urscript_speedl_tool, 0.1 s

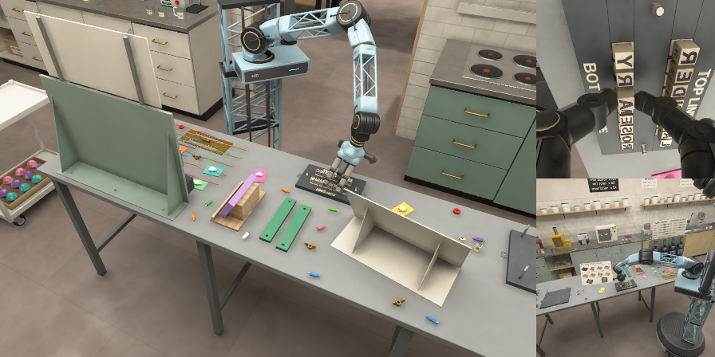R 307 1136 1301, -22 97 4, -52 -8 -85, 12, tips 0 -19 176, 30 100 174, 0 17 177, -30 96 176. Base. Camera 1192, -1 66 75, 100 1 0

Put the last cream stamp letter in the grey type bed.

speedl(in_tool([0.002, -0.001, 0.018, 0.00, 0.00, 0.00]), a=5)
rq_move(255)
set_thumb([0.000, 0.000, 0.000])
set_index([0.000, 0.000, 0.000])
set_middle([0.000, 0.000, 0.000])
set_ring([0.000, 0.000, 0.000])
set_base([0.000, 0.000, 0.00])
